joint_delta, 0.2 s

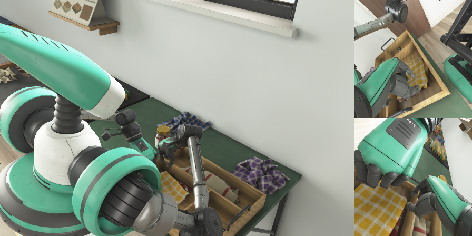R joints 48 17 -47 99 63 -81 -31, 445 53 85, 1 0 -100, 6 100 0, 9, tips 15 30 124, 15 63 125, 7 44 74, -10 40 66, -22 40 60. L joints 48 56 -56 130 81 -66 -28, 329 61 88, 0 0 -100, 0 100 0, 12, tips 15 -27 124, 15 -66 125, 6 -44 74, -10 -41 66, -21 -39 59. Torso joints 237. Base. Camera -248 -639 888, 62 58 -52, 70 -71 5

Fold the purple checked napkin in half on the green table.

R523511522521526464515501t500500500i500500500m500500500r500500499l500500500 L533496527501536467519500t501501500i500500500m500500499r500500500l501500499 B500500500
